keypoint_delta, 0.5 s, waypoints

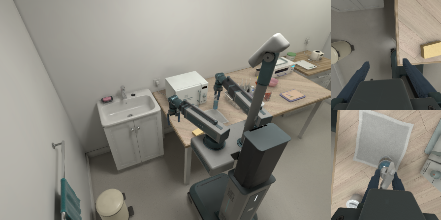R 445 1173 1562, 0 100 -1, -57 1 82, 26. L 23 1173 1243, 0 100 0, 93 0 37, 80. Camera 2139, -3 64 77, 100 4 0

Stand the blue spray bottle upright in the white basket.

R500478500497501505504500495 L500479500500500500500500500
